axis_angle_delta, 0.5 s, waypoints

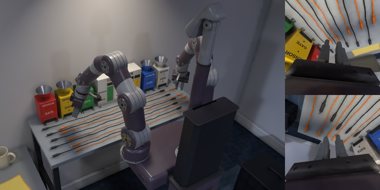R 399 -344 925, 18 -21 -96, 74 68 -1, 20. L 456 298 924, 17 21 -96, -76 64 0, 20. Base. Camera -717 739 1907, 67 -48 -57, -55 -83 7

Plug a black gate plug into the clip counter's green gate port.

right position: 9.7 0.9 -2.7; rotation: -0.17 -0.09 -0.98 30.8
left position: 5.1 10.7 -2.5; rotation: 0.18 -0.08 0.98 32.1
base: 0.0 0.0 0.0
